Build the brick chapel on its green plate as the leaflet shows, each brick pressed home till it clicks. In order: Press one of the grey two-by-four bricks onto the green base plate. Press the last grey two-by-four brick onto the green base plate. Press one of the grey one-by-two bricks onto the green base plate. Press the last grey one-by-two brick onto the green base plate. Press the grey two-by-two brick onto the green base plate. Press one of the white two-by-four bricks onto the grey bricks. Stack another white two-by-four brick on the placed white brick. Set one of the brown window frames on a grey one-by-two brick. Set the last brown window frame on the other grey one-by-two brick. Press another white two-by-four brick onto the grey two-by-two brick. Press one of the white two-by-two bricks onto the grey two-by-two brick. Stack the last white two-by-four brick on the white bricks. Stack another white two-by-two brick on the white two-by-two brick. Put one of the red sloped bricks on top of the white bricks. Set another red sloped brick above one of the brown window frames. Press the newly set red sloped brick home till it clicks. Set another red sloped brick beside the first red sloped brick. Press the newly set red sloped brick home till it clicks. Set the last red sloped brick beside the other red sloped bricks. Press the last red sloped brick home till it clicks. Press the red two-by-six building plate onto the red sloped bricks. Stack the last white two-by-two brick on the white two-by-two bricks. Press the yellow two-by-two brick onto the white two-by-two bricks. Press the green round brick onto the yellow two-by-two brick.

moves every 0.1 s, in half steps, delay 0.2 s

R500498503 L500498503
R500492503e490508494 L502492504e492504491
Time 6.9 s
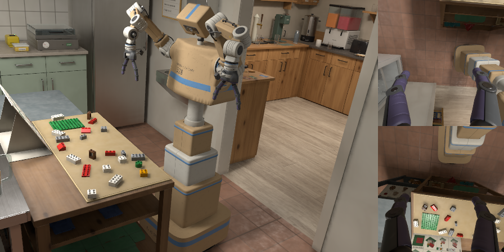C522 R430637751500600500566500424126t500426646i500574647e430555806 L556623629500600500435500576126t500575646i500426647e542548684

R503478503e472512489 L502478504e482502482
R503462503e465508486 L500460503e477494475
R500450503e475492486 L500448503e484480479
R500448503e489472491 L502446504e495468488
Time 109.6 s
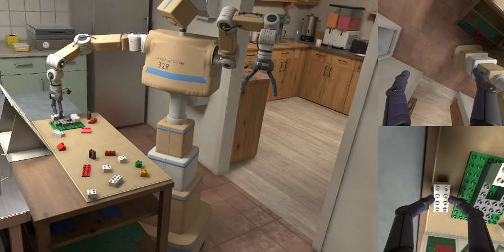C522 R334695725500600500569500427024t500480645i500521646e363600763 L592610637500600500407500536126t500575646i500426647e552540674

R551458484500424500500
R555468481500418500500
R556474479501418498500
R558478480501416498500e502484488 Le502502496
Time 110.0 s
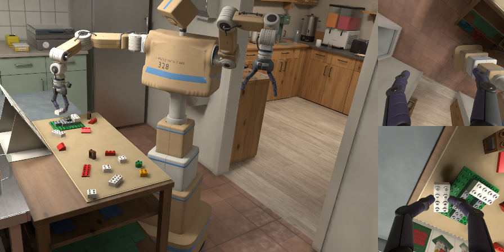C522 R341686722500600500592500461024t500480645i500521646e363595767 L592610637500600500407500536126t500575646i500426647e552540674

R561480478501416498500
R560484479500424500500
R558488480500434500500
R549498485500450500500
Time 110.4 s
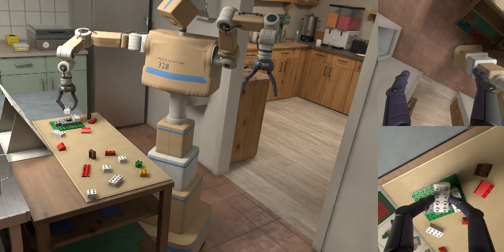C522 R352682718500600500598500520024t500480645i500521646e363592766 L592610637500600500407500536126t500575646i500426647e552540674

R533510488501468498500
R519514494501484498500
R507508499
R504500502498500499500
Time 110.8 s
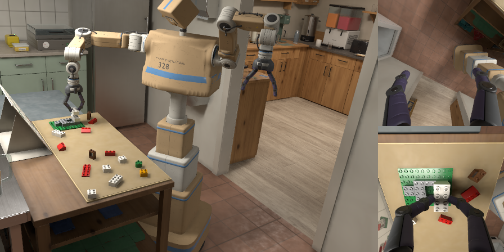C522 R361682714500600500584500555024t500480645i500521646e363592763 L592610637500600500407500536126t500575646i500426647e552540674

hold
hold
R502504501
R501512498
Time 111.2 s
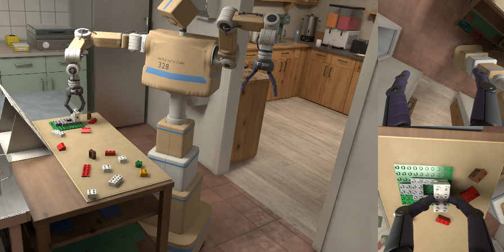C522 R362683714500600500582500557024t500480645i500521646e363592763 L592610637500600500407500536126t500575646i500426647e552540674

R500510500
R502502501
R502500501500500500500
hold
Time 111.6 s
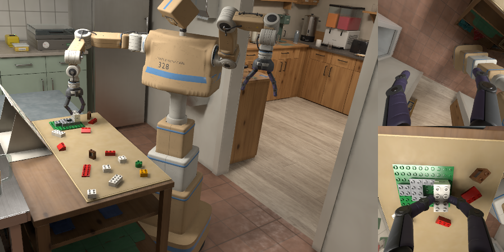C522 R362685713501600500582499557024t500480645i500521646e363593762 L592610637500600500407500536126t500575646i500426647e552540674

hold
R502498501
R504496502500502500500
hold
R502498501
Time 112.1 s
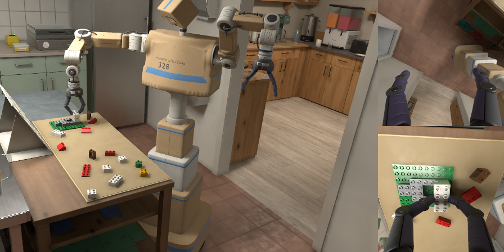C522 R362685713501600500582499557024t500480645i500521646e363593761 L592610637500600500407500536126t500575646i500426647e552540674

R502502501
R502506501499500502500
R501508503
R501512503
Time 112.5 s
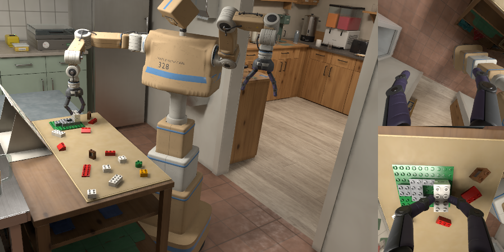C522 R362685713501600501583499556024t500480645i500521646e363593761 L592610637500600500407500536126t500575646i500426647e552540674

R500516504
R500518504
R499520506
R499518506
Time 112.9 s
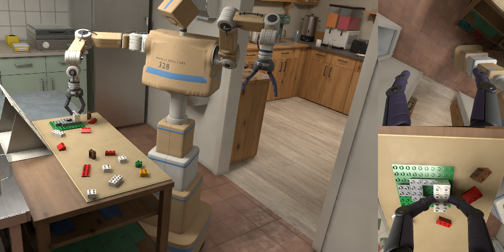C522 R362686713500600500583500556024t500480645i500521645e363594761 L592610637500600500407500536126t500575646i500426647e552540674

R499518506500500500500
hold
R499518506
hold
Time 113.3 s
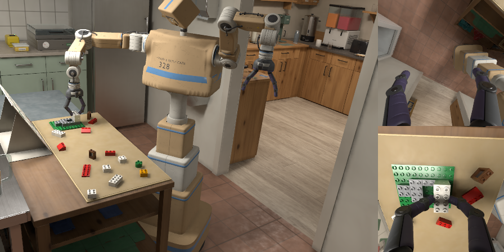C522 R362687713500600499583500556024t500481644i500521645e363594762 L592610637500600500407500536126t500575646i500426647e552540674

Rt500523490i500465484
R500508504t500508498i500487497
R503500504t500499500i500500501
R504500502t500497500i500502500
R504496502t500495500i500504500
R503482504t500493501i500505500
R503466506t500493501i500506501
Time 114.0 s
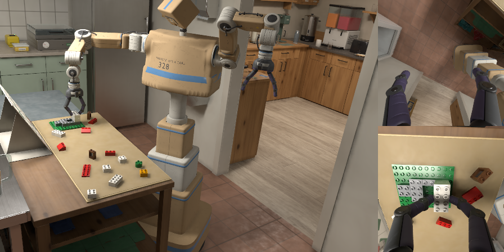C522 R362687713500600500583500556029t500478645i500524646e363594762 L592610637500600500407500536126t500575646i500426647e552540674

R514456521500512500500i500504501
R525454542500526500500e496476538 Le502502496
R540472570500548500500e497484562
R551496588500564500500e498504573
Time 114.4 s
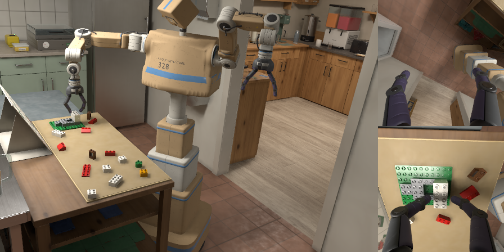C522 R363681715500600500584500554041t500471646i500529646e363592764 L592610637500600500407500536126t500575646i500426647e552540674

R551514585501562498500e502516566
R543522570501550498500
R527526543501530498500
R515526523503516499500
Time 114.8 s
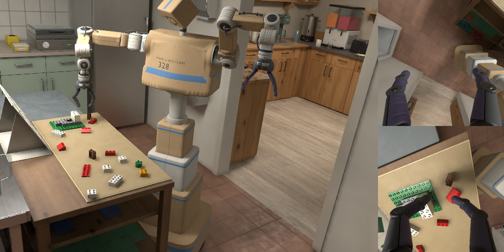C522 R372679730499600499598501518042t500470646i500529647e363592779 L592610638500600500407500536126t500575646i500426647e552540674

R507516508
R503504504
hold
hold
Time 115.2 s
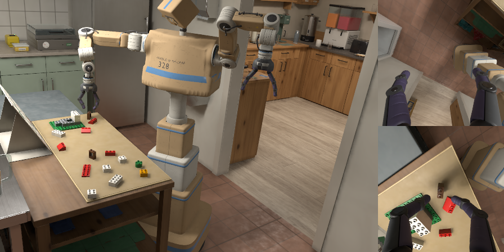C522 R375685736500600500600500503042t500470646i500529647e363594782 L592610637500600500407500536126t500575646i500426647e552540673

hold
hold
R502510501500506500500t500504500i500495500
R499522502498510499500
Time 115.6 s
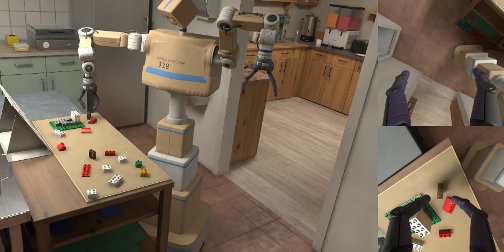C522 R375685736500600500600500503042t500470646i500529647e363594783 L592610637500600500407500536126t500575646i500426647e552540673

R499528502498508499500i500495500
R501524503499504502500t500504500i500495500
R502518501t500504500i500495500
R502510501i500495500
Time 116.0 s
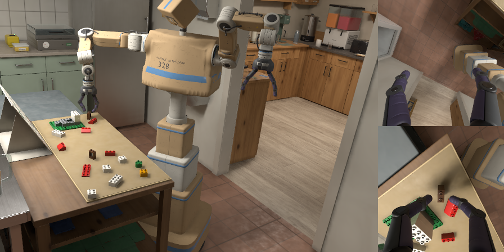C522 R375690736501600500600499498034t500474646i500525646e363595782 L592610637500600500407500536126t500575646i500426647e552540673

Rt500504500i500495500
R504500502t500504500i500495500
Ri500495500
Rt500504500i500495500
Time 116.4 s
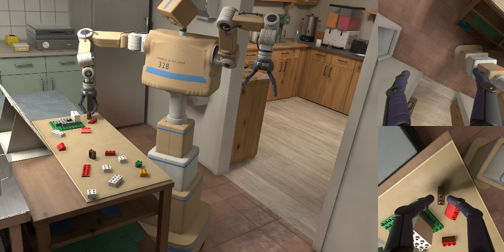C522 R375692736500600500600500498024t500479645i500519647e363595781 L592610637500600500407500536126t500575646i500426647e552540673

R502500501t500504501i500495500
Ri500495500
R502500501t500504500i500495500
R502500501t500506498i500491497
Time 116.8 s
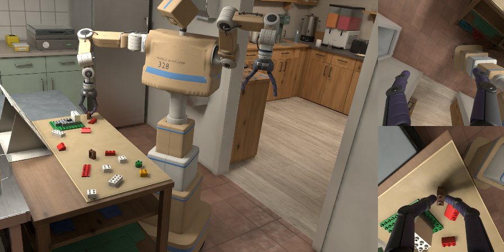C522 R375692736500600500600500498014t500483646i500514647e363595781 L592610637500600500407500536126t500575646i500426647e552540673

Rt500518491i500474486
R501498503t500528484i500461473
R501486503t500530482i500458469
R502470501500504500500t500530482i500457469
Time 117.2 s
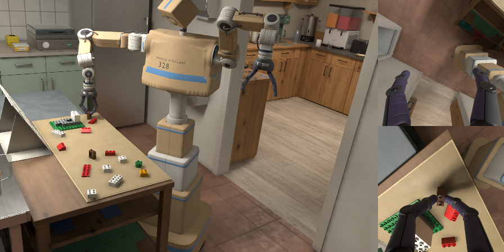C522 R375693736500600500600500498010t500486645i500512646e363596781 L592610637500600500407500536126t500575646i500426647e552540673

R500450496500516500500i500458470
R495436484500528500500t500529483
R484430465500544500500
R474432446500558500500
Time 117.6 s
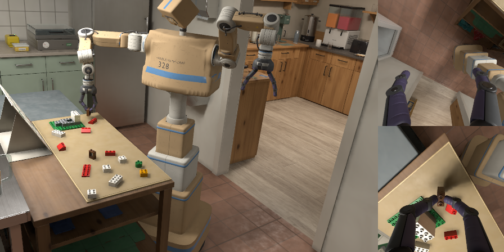C522 R375686736500600500600500490008t500487645i500512646e363594782 L592610637500600500407500536126t500575646i500426647e552540673

R465444428500568500500e497466433 Le501502498
R461462419503568499500e501456415
R457472414502566501500e508458407
R459480418499560502500e512472416
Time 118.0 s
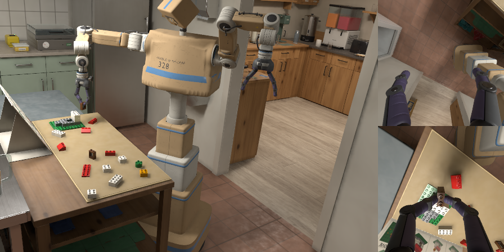C522 R369674723500600499587500451008t500487645i500512646e362590775 L592610637500600500407500536126t500575646i500426647e552540673

R466490431499546502500
R472498445499532502500
R484510467499518502500
R492516485499510502500
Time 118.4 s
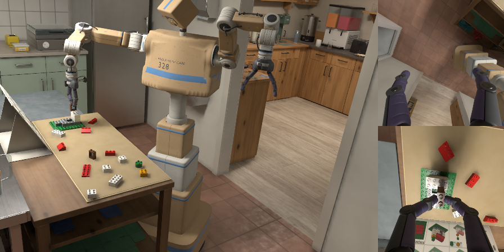C522 R360671707501600501562500421008t500487645i500512646e364584759 L592610637500600500407500536126t500575646i500426647e552540674

R499512497
hold
hold
R502496501
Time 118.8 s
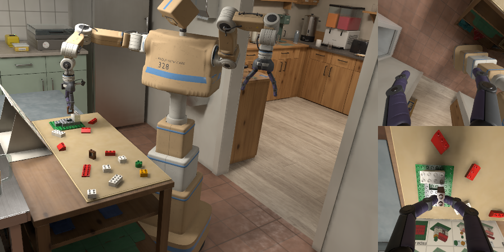C522 R358674704500600501556500417008t500487645i500512646e366585753 L592610637500600500407500536126t500575646i500426647e552540674

R502498501
R502508501496498498500
R504518502495498497500
R504526502
R504528502
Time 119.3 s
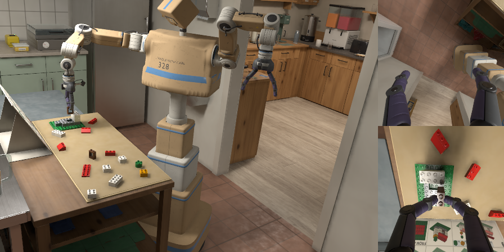C522 R358675704500600500557499418008t500487645i500512646e365585753 L592610637500600500407500536126t500575646i500426647e552540674

R504528505
R504526505497500501500
R504522505
R504518502
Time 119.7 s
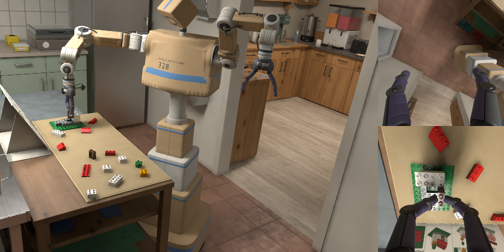C522 R359681704501600498557498418008t500487645i500512646e365589753 L592610637500600500407500536126t500575646i500426647e552540674

R504510502
R502504501
hold
hold
